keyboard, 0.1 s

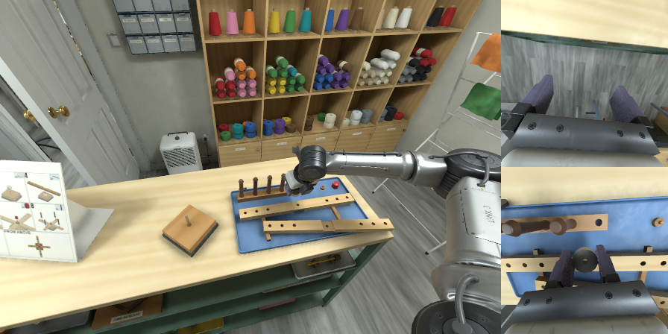R 155 523 464, -9 95 30, 95 0 31, 39. L -504 364 13, -3 96 28, 99 -1 13, 94. Base. Camera 1470, 0 67 74, 100 0 0

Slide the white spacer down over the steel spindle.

R> a19 r5 s13 q2 x10
